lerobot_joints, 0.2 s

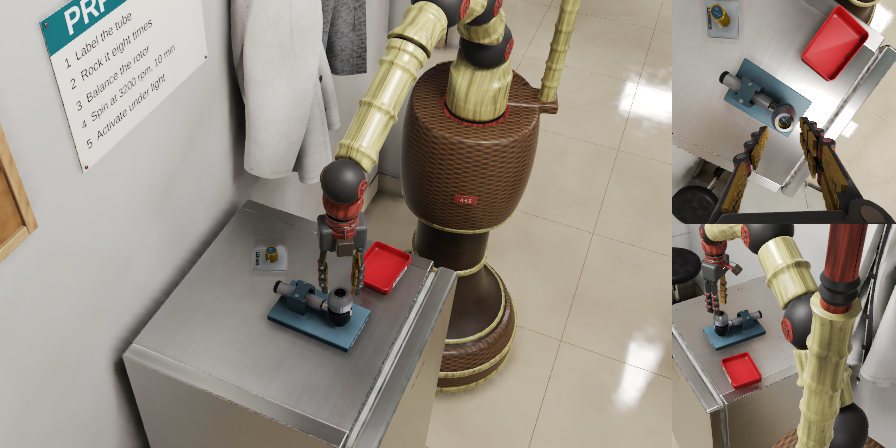R joints 23 37 18 67 0 57 -38, 693 -282 155, 0 0 -100, -26 96 0, 51. Torso joints 271. Base. Camera 1717 -182 1336, -71 -8 -70, -12 99 2
{"j1.pos": 23.2, "j2.pos": 37.2, "j3.pos": 18.1, "j4.pos": 67.1, "j5.pos": 0.1, "j6.pos": 57.1, "j7.pos": -38.4, "grip.pos": 38, "t1.pos": 271.2, "forward.pos": 0.0, "left.pos": 0.0, "turn_left.pos": 0.0}

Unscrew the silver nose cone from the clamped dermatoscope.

{"j1.pos": 23.3, "j2.pos": 36.2, "j3.pos": 18.7, "j4.pos": 68.4, "j5.pos": 0.1, "j6.pos": 56.7, "j7.pos": -38.5, "grip.pos": 54, "t1.pos": 271.2, "forward.pos": 0.0, "left.pos": 0.0, "turn_left.pos": 0.0}
